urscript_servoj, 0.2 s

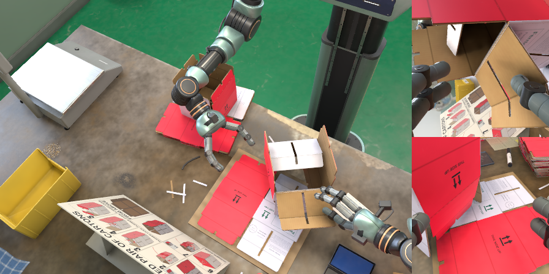R joints 8 11 87 73 -77 12, 526 -108 179, 26 86 -44, 96 -29 0, 104, tips 0 -61 146, 12 60 147, -12 60 147. L joints 40 15 41 77 -109 -106, 551 177 225, -20 -92 -35, 7 34 -94, 61, tips 0 40 146, 12 -38 146, -12 -38 147. Torso joints 893. Base. Camera 943 203 1151, -37 -36 -85, -55 83 -12
servoj([0.1408, 0.1949, 1.5127, 1.2767, -1.3501, 0.2036]) # right
rq_move(45) # right
set_thumb([0.000, -0.061, 0.146]) # right
set_index([0.012, 0.060, 0.147]) # right
set_middle([-0.012, 0.060, 0.147]) # right
servoj([0.7016, 0.2704, 0.7241, 1.3488, -1.9082, -1.8461]) # left
rq_move(132) # left
set_thumb([0.000, 0.040, 0.146]) # left
set_index([0.012, -0.038, 0.146]) # left
set_middle([-0.012, -0.038, 0.147]) # left
set_torso([0.893])
set_base([0.000, 0.000, 0.0000])

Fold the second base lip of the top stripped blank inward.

servoj([0.1415, 0.1944, 1.5122, 1.2758, -1.3494, 0.2034]) # right
servoj([0.6893, 0.2736, 0.7612, 1.3642, -1.9143, -1.8190]) # left
rq_move(129) # left
set_thumb([0.000, 0.041, 0.145]) # left
